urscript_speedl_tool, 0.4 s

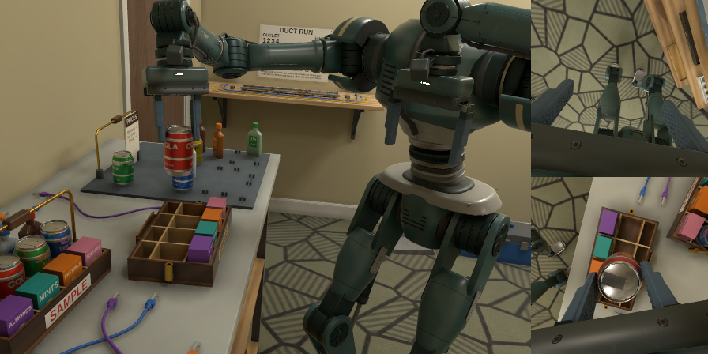R -144 241 835, 10 96 -25, -91 -1 -41, 52. L 274 211 756, 0 100 0, -67 0 75, 110. Base. Camera 1304, 2 35 94, 100 -6 0

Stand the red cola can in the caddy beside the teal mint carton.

speedl(in_tool([-0.016, 0.002, 0.178, 0.02, 0.01, -0.08]), a=5) # right
rq_move(145) # right
speedl(in_tool([0.000, 0.000, 0.000, 0.00, 0.00, 0.00]), a=5) # left
rq_move(0) # left
set_base([0.000, 0.000, 0.000])
